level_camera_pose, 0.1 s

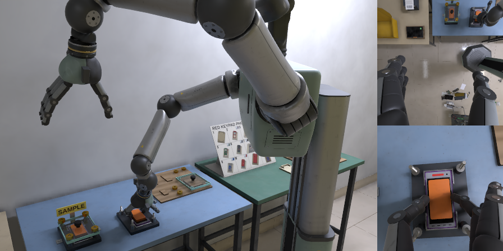R -209 768 1218, -26 87 43, 84 -1 54, 41, tips 0 -30 145, 23 93 137, 0 28 147, -23 88 141. L -264 202 750, -20 97 17, 86 9 50, 126, tips 0 76 145, 23 -74 147, 0 -74 147, -23 -74 147. Base. Camera 1588, 0 29 96, 100 -1 0
R448692554474587543584499554041t500500500i500500500m500500500r500500500 L434550438480597517586509550126t500500500i500500500m500500500r500500500 B500500500

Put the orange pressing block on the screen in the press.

R448692554474587543584499554042t500499500i500501500m500501500r500500499 L434550438480597516586509550126
